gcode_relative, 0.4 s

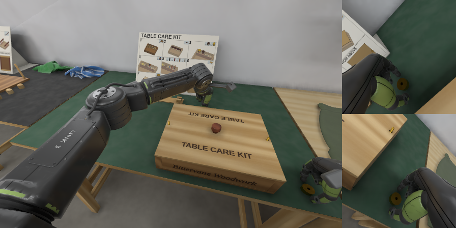R 365 -301 16, -1 -1 -100, 100 0 -1, 25, tips 15 19 124, 15 75 125, 6 43 75, -10 41 66, -22 39 60. L 667 -11 16, 0 0 -100, -98 21 0, 25, tips 15 -19 124, 15 -75 125, 6 -43 74, -10 -40 66, -22 -39 59. Base. Camera 105 17 415, 76 18 -63, 22 -97 0

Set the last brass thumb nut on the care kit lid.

T1 G91 G1 X0.0 Y0.0 Z0.0 A0.0 B0.0 C0.0 S18.1
T1 M100 (thumb) -0.1 5.3 -0.1
T1 M100 (index) 0.0 -4.2 0.0
T2 G91 G1 X-0.4 Y-0.1 Z-0.3 A0.0 B0.0 C0.0 S18.7
T2 M100 (thumb) -0.2 -5.5 0.0
T2 M100 (index) 0.7 3.4 -0.3
